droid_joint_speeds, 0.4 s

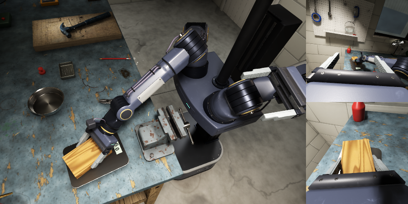R joints -56 81 -48 63 54 15 159, 671 183 60, 70 29 -65, 38 -93 0, 90. L joints 4 -71 -16 129 20 46 134, 217 314 410, 98 -17 -9, -16 -98 10, 110. Torso joints 510. Camera 586 495 772, -26 -53 -81, -94 34 8

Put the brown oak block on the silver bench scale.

[0.05, 0.04, 0.09, 0.01, 0.02, -0.10, -0.07, 0.28, 0.00, 0.00, 0.00, 0.00, 0.00, 0.00, 0.00, 0.00, 0.000]
